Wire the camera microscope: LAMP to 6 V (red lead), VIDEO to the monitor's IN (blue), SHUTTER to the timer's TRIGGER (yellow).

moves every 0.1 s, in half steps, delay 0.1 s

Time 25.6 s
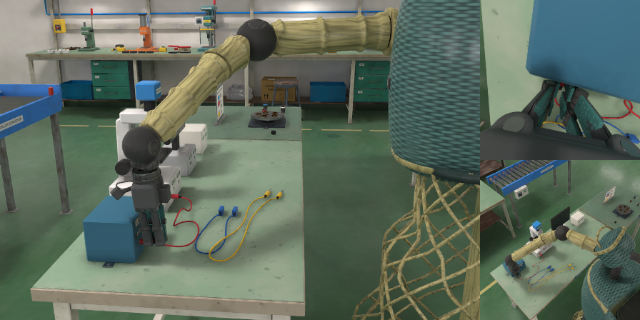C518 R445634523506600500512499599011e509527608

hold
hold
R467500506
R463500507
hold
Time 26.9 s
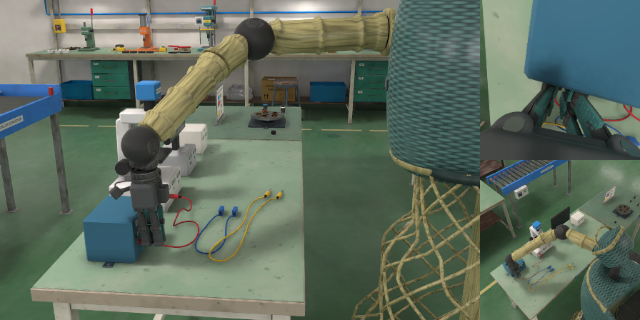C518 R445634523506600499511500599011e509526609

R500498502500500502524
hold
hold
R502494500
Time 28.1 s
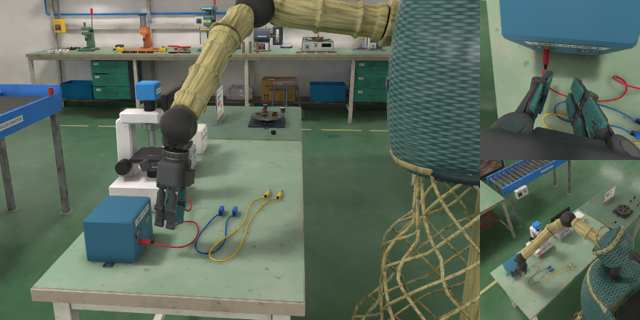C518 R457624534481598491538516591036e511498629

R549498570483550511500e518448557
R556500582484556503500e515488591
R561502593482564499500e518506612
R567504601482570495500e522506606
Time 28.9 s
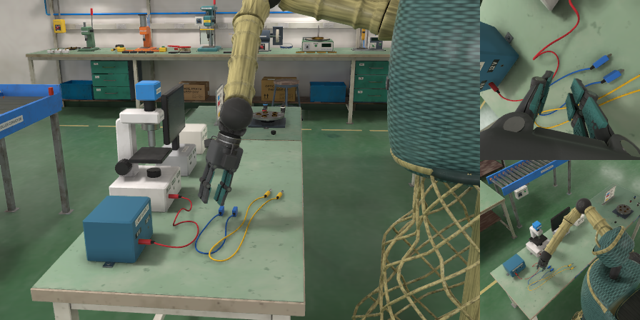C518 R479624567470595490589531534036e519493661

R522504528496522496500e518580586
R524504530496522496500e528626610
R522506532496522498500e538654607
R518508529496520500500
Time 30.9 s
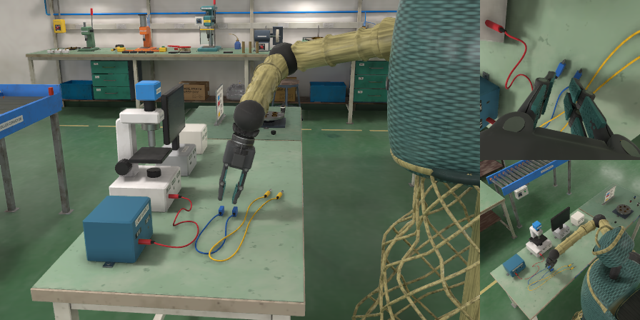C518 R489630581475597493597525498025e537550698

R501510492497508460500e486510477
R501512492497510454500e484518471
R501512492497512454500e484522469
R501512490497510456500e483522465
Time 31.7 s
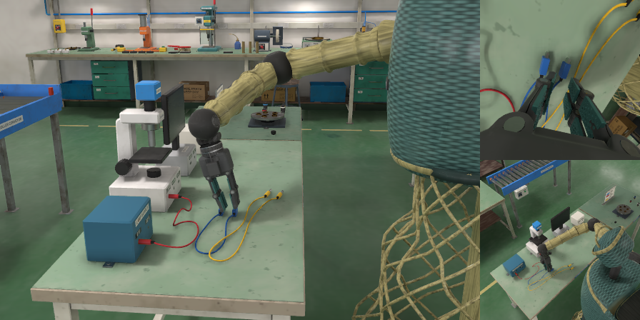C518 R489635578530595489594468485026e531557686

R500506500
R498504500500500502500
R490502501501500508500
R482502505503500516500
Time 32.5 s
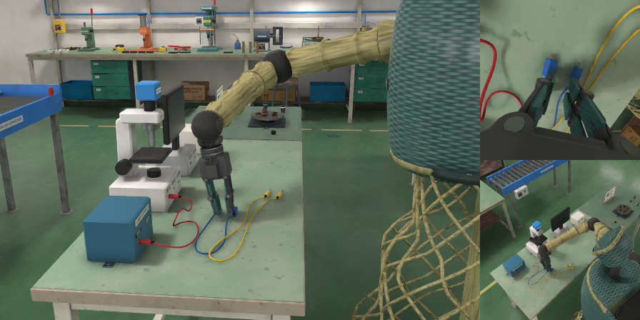C518 R484637579509599493598490484026e532554688

R488508501505498537500e511508513
R488506501505498537500e529556516
R490508501505498537500e549608514
R492508501507498537500e556618508
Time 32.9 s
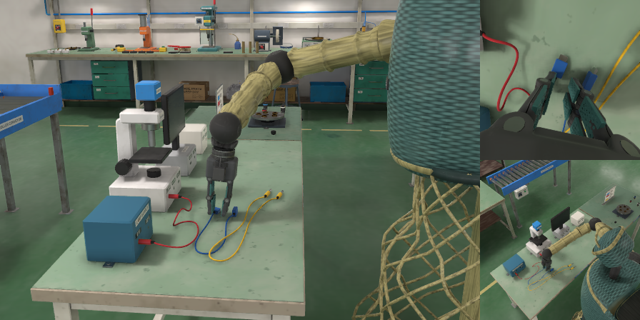C518 R481639579482598498597518485026e538565691

R490506503506498527500e540582501
R488504501501500510500e520544498
R486504501499500488500e503518492
R490506501496500470496e491504485
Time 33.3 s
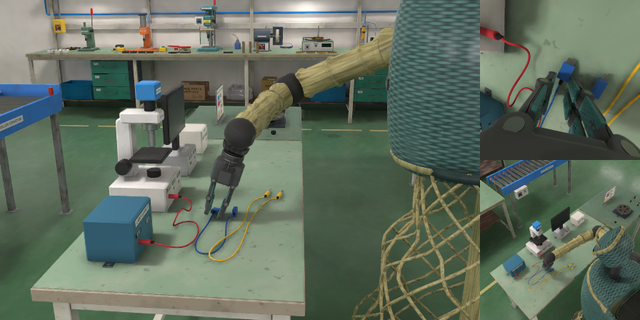C518 R479640580469595499594530487026e543577690

R492506501495500463500e487498481
R496506500493500463500e486498479
R498506500494500471500
R498504500497500484490
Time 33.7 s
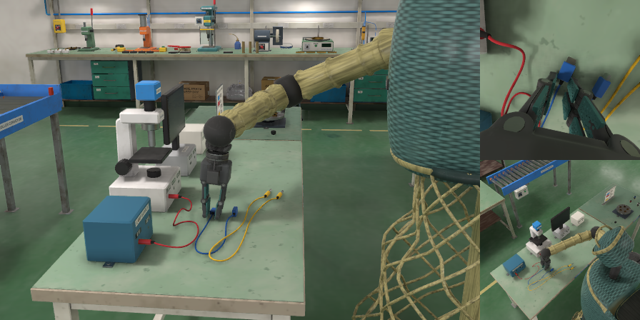C518 R477641580492600496599507486022e540576687

R498502500500500494490
R500500500500500500490
hold
hold
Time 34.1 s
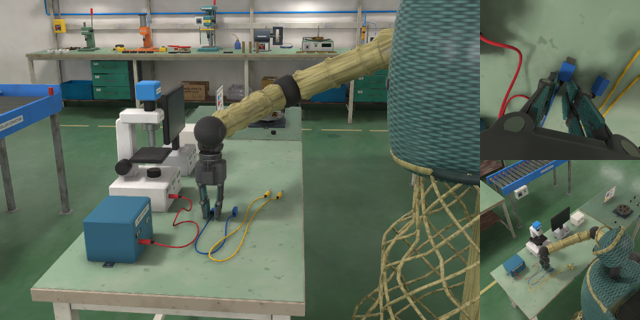C518 R477642580499600495599500486020e540576686

hold
R500492500
R500482500500498500500
R500464504500496502500e497486508
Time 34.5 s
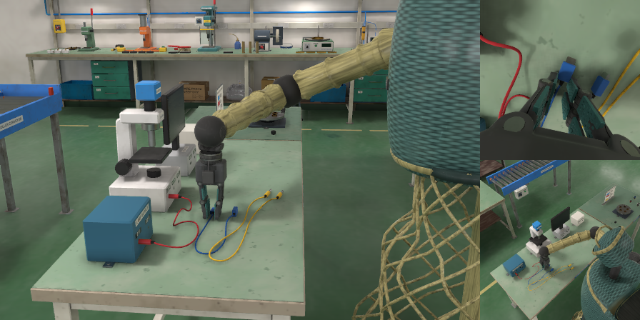C518 R477641580499600495599500486020e539575686

R499452508502490506500e501480516
R496448522501478514500e508470533
R495452536502466522500e516464547
R494468552508450531500e527460562
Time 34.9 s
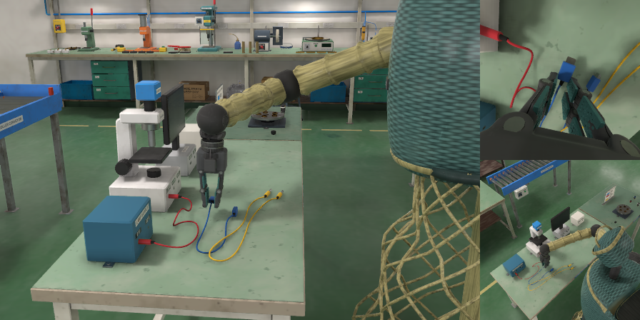C518 R476631584492600495600508499020e541569693

R493482564511440535500e539460571
R493492570516434531500e541458569
R493498572520432524500e538456561
R493500572525432512500e528450550
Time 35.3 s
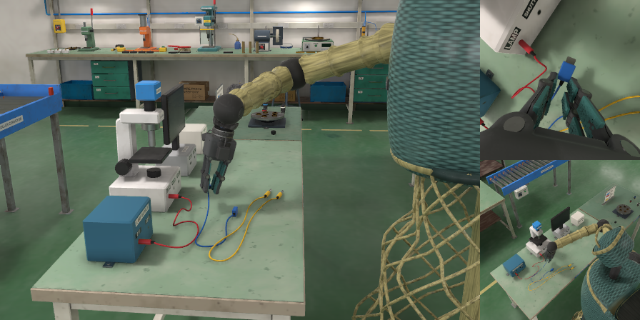C518 R475627598470595496585529544020e549560707

R495500572526432502500e521448540
R495500572527432490500e514444533
R495500572526432480500e504446520
R491502568522434472500e493450508
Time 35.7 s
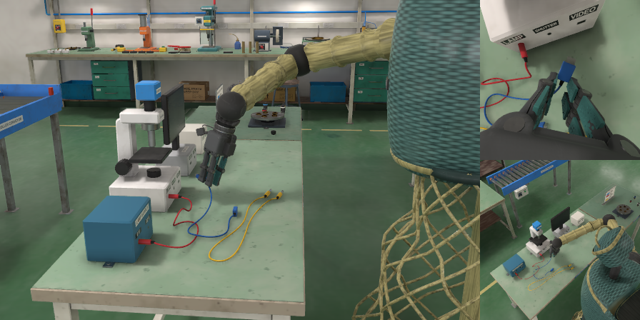C518 R474627613473596499551516585020e552548714

R487506563519438467500e486460497
R480512553512450469500e479474486
R475514538508464477500e479490482
R474514522505480486500e483504483
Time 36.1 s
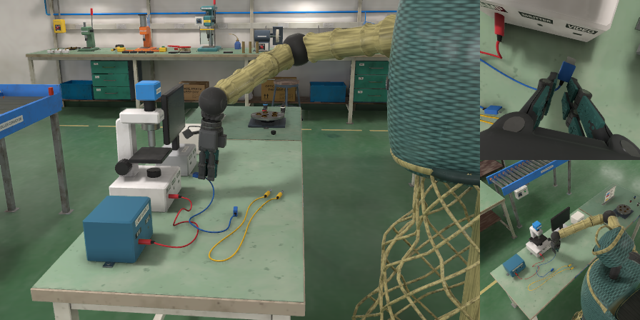C518 R470630626494600503513498599020e549543713

R477512508502492494500e485502485
R486510503e489500489
R490506501e496502496
Re500506498
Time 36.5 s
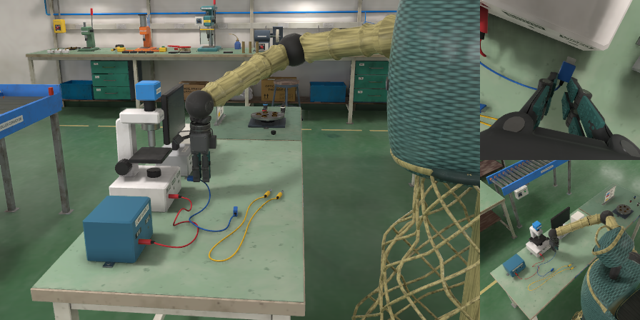C518 R466632629499600504507496600020e547543710

hold
hold
hold
R500500498500498500500
hold
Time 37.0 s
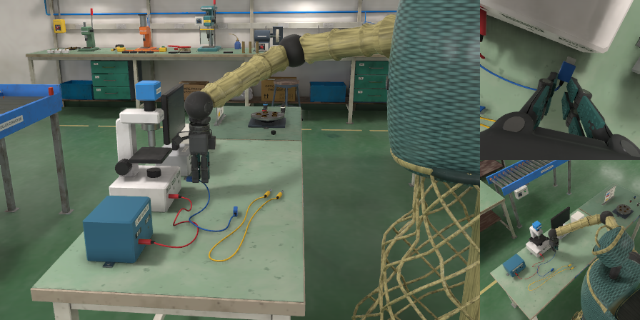C518 R465632629498600504506496600020e547544710

R492502499500500502500
R486504497
R484506497500498502500
R484506497
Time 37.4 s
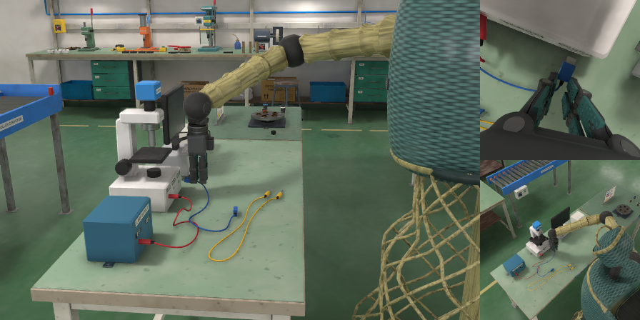C518 R463633628497600504506496600020e546544709

R486506499
R488504499502500502500
R490502499
R488500499
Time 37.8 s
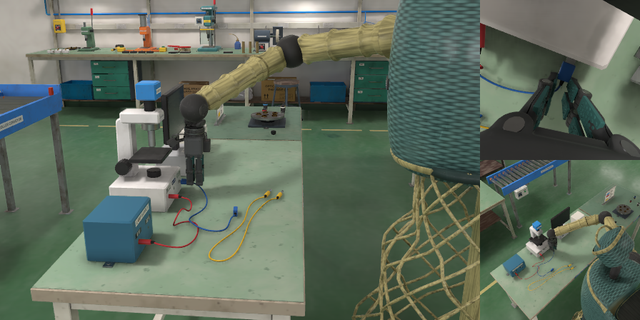C518 R461634628497600505505495600020e544544707

R484500501
R478500502
R472500502500500506500e494504494
R466500501e498508496
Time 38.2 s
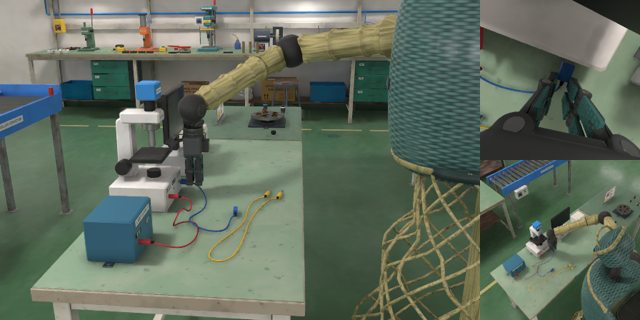C518 R460634629498600504506496600020e544544707

R466498501
hold
R472496498
hold
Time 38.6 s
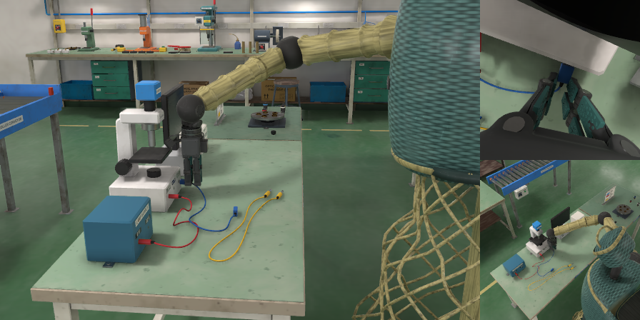C518 R459635629499600504506496600020e544545706

R474496498
R486494497
R498494496500498506510
R500494496500498504509
hold
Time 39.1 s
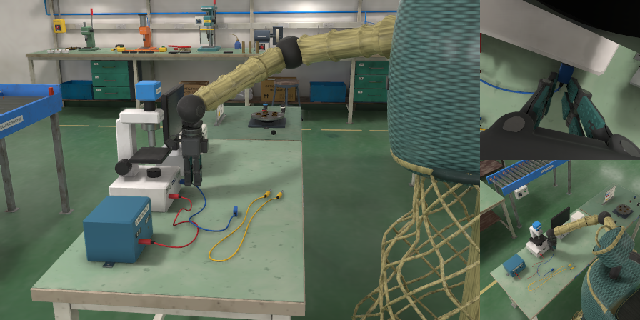C518 R459634628497600504505497600030e543544707

hold
R504500502500502500500
R512502503496506496500
R518502499492510493500
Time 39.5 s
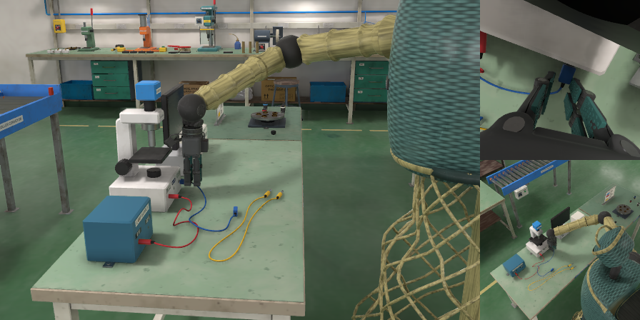C518 R460634628497600504506497600029e544545708

R518500497494508496500
R514500497e508508507
hold
hold
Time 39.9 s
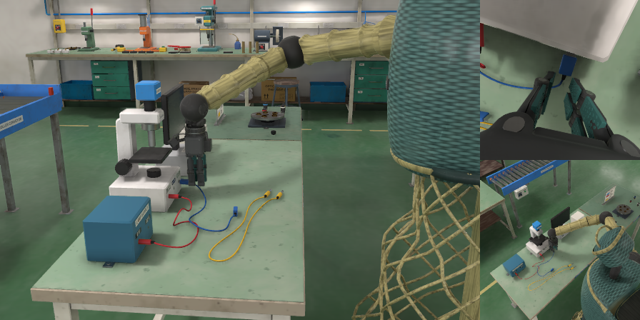C518 R463635628500600500511500599029e546546709

hold
R502500498500500500471
hold
R500500500
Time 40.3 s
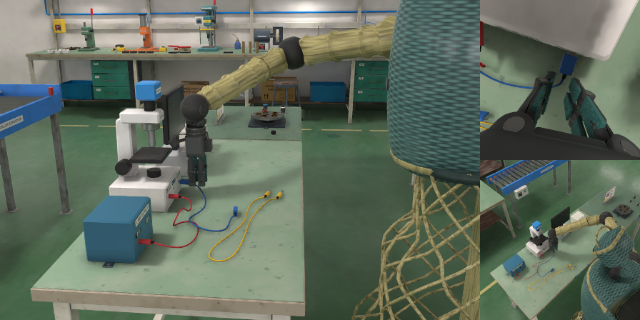C518 R463635628500600500511500599013e546546709

hold
hold
hold
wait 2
R490500501500500502500
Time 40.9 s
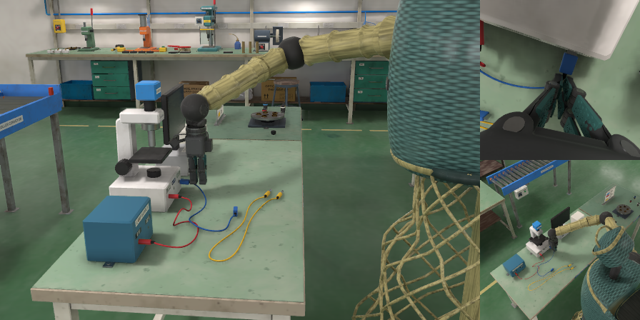C518 R463635628500600500511500599005e546546709

R480500502500500504500
R472500504
R464498503
R464496505
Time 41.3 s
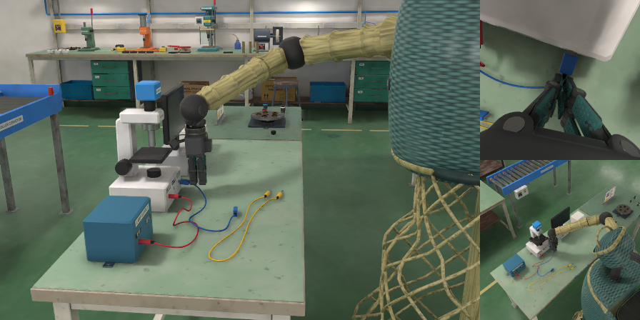C518 R463635628502600500510500599005e546546708

hold
R472494502
hold
R476494504
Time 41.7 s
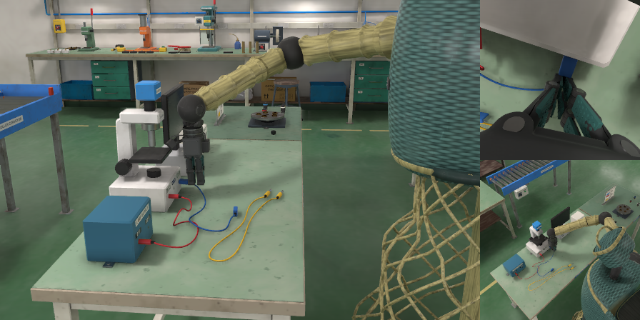C518 R461635628502600500510500599004e545546707

R476494504
R472494504
R470494504
Re498500498
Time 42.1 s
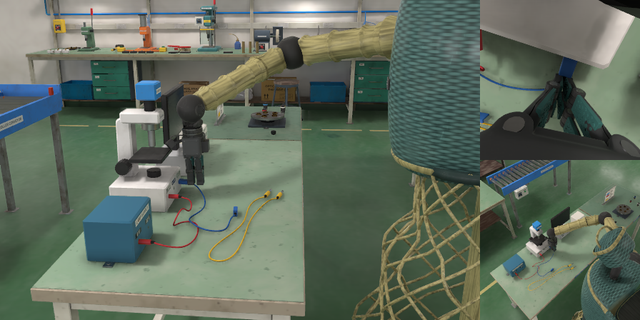C518 R461635628502600500510500599004e544546707

hold
hold
R468494504
R465494505
R462494505
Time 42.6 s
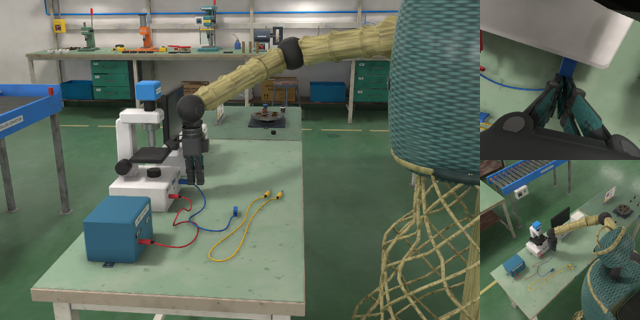C518 R461635628502600500510500599004e544546707

hold
hold
R461496507
hold
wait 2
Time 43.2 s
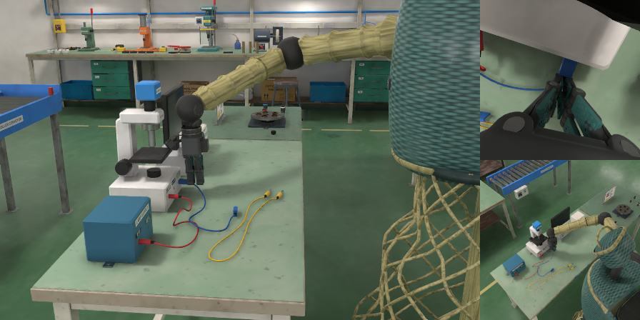C518 R461635628503600500510500599004e544546707

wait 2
R482496505
R498496502501502508500e511498513
R502496502
R500496500500500502500
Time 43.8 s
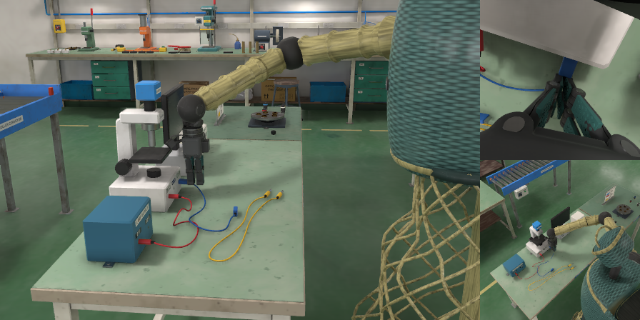C518 R461635628501600500511500599004e545546708

R500494502
hold
R500496502500500502534
hold
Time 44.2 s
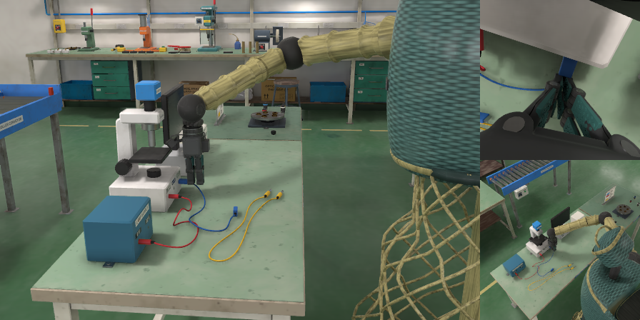C518 R461635628501600500510500599007e545546708

R500496500
R502496496
R506488494
R515476493502504504500
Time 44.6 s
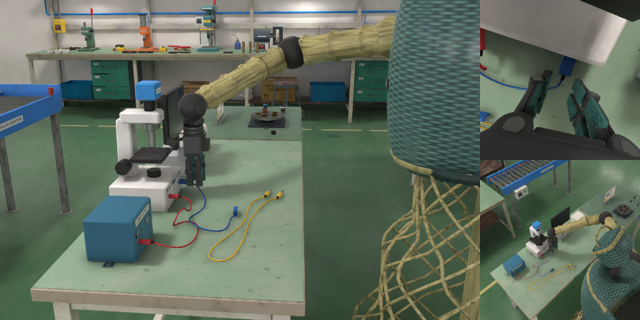C518 R462633628500600500510500599040e546545709

R523466486499510510500e517490519
R536464471497522518500e526498526
R546468453496536526500e526498526
R553478438492548529500e523514518
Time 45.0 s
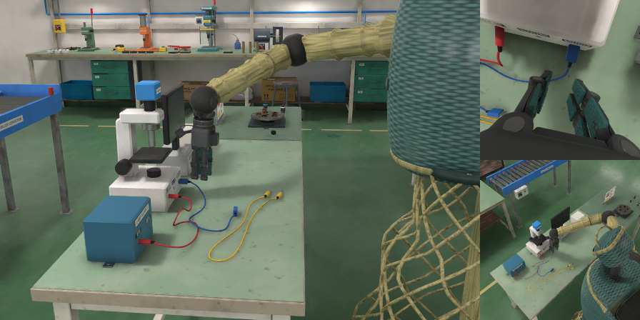C518 R469626622487599500527504596040e550543714

R556488424486558527500e516530507
R558496416481566519500e506546494
R561500412477568508500e495552482
R563502412476568500500e488556471
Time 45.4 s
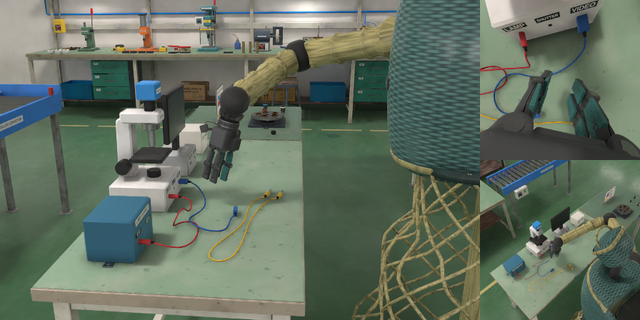C518 R480625607472596497561520577040e552549714

R563502412476568496500e485558465
R561504414477566492500e485562461
R554508422479562492500e485560457
R545512437484550495500e491554463
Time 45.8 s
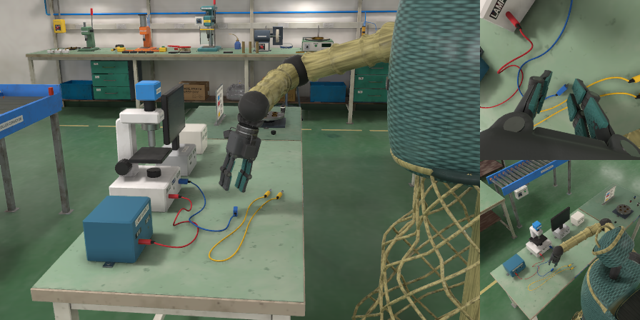C518 R495626587474596494592527528040e548565704

R532514454488536497500e494544469
R520514473492520499500e499530482
R509514487498510500500
R502510496
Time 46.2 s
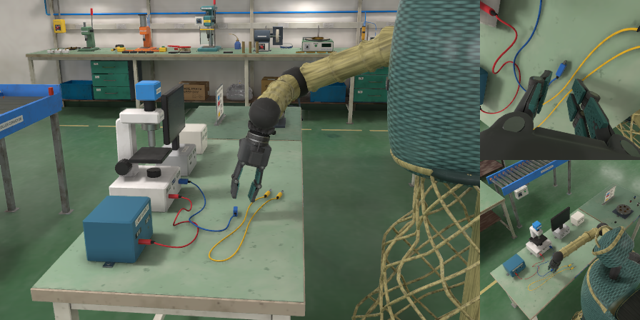C518 R500629580473596493596527509040e548572700

R500506500500500500500
hold
hold
hold
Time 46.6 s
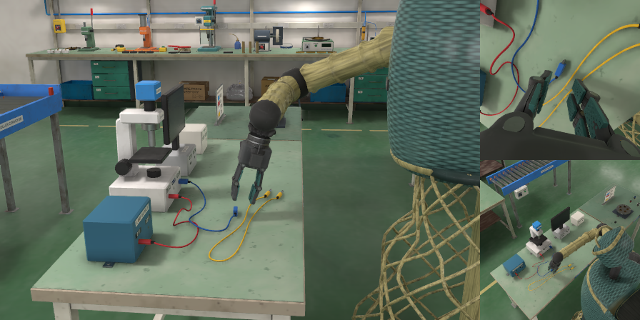C518 R500629580473596493596527509040e548572700

R502504498500502496485
R504510494499506490500
R507520490499510482500
R509526489500514478500
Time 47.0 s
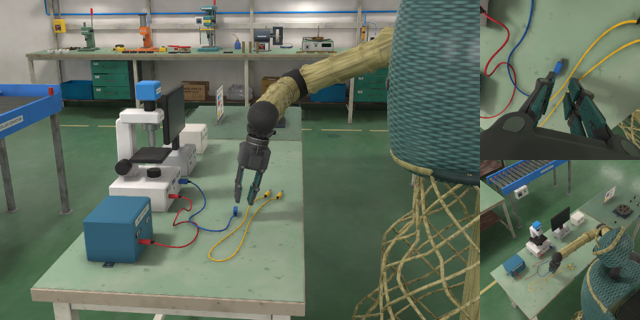C518 R500631580478597493597522506025e547573699

R509528489500514478500
R507526492502512480500e498522480
R504520496501508486500
R502514498
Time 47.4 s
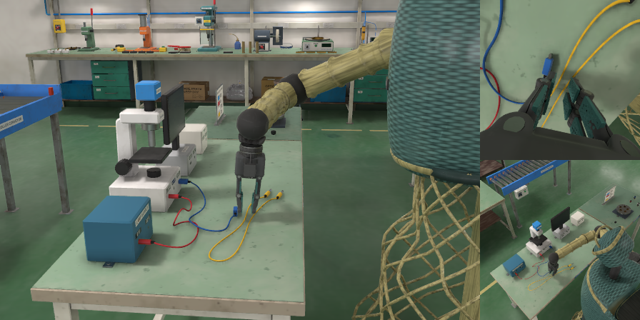C518 R502637578494600495600506496025e546577694

R502510498
R498504500
R488502499499500508500
R478502500501500516500
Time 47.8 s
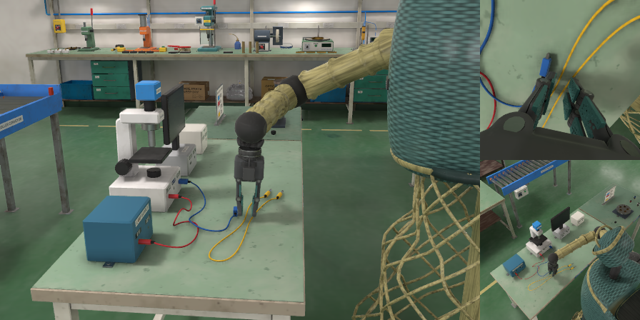C518 R501639577492600495600507496025e546578694

R474502502500500520500
R472502502500500522500e504502504
R474504500500498524500e506506502
R476504500502498522500e504506502
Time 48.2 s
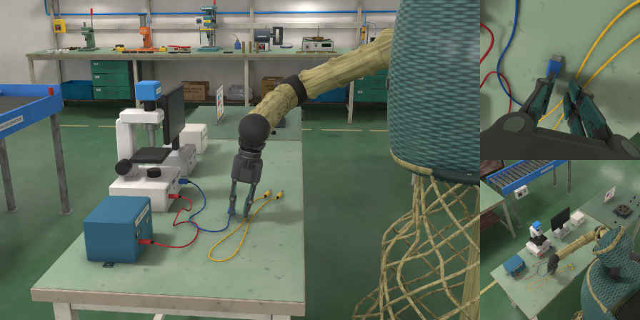C518 R495639578477597495597523496025e547578694

R476502500502498520500
R478502498501498516500
R482502501500498506500
R486502501500498494500
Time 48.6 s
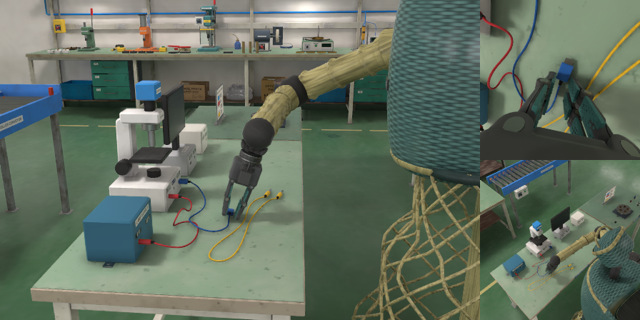C518 R490640578467594496594533498025e547578695

R488504499500498480500
R490506499498500468497e483494483
R492506501499500462500e484498479
R496506500499500462500
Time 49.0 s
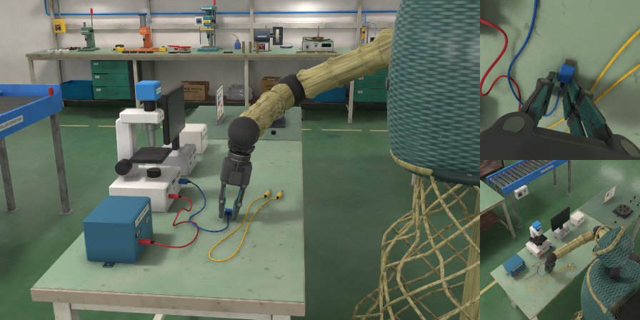C518 R488641578487599495599513499022e543577691

R496504498500500474500
R498502500501500488500
R500502500500500496500
hold
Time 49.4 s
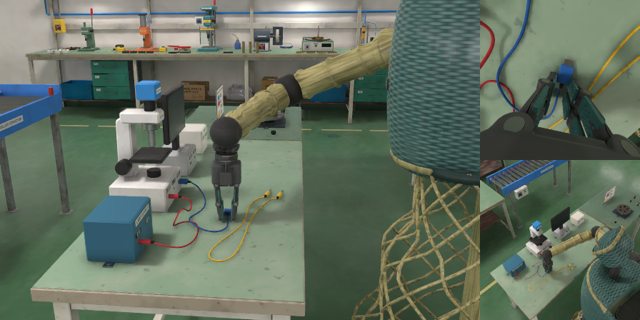C518 R488642578500600495600500498022e541576689

hold
R500500500500500500490
R500498500500500500478
hold
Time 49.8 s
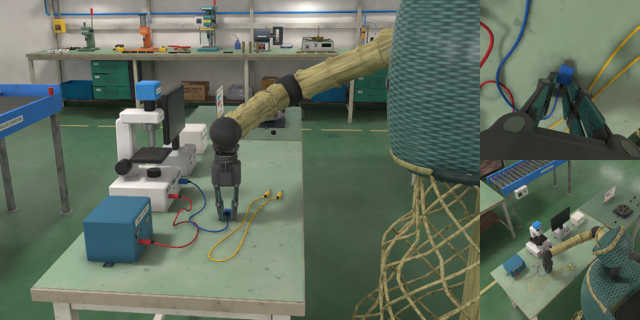C518 R488642578500600495600500498020e541576689

hold
hold
hold
R500492498
R500480500
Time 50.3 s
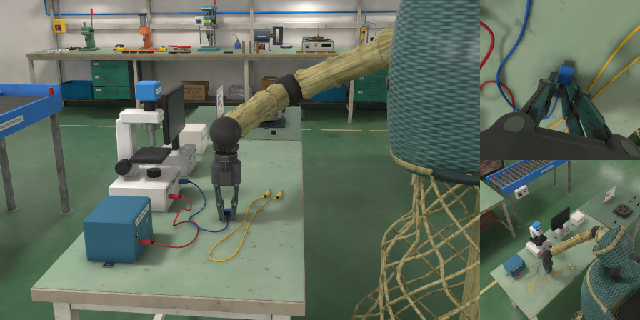C518 R488641578500600495600500498020e541576689

R500460506500498502500e501486512
R499446518500494506500e504476522
R497444540501484514500e515464545
R493448566502476520500e531458567
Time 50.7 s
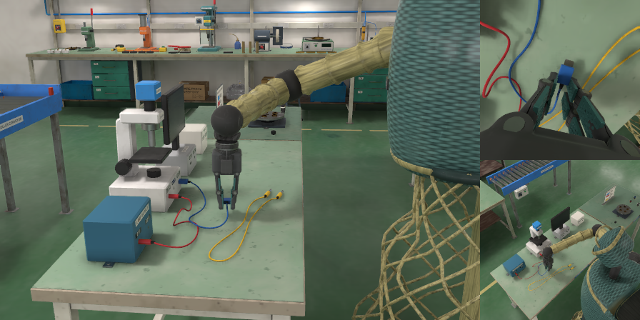C518 R487631583494600495600506504020e542570694

R491464594504468528500e554456586
R487480613509460535500e571454600
R489492624516456533500e579456598
R490498628520454526500e580456588
